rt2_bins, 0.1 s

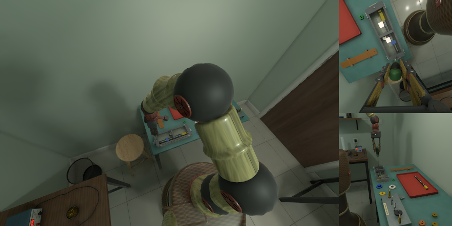R 433 220 965, 1 -2 -100, -99 16 -1, 31. Base. Camera 45 183 1745, 55 -8 -83, -15 -99 0

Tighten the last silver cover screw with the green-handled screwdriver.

0 127 129 128 128 127 83 252 128 128 128
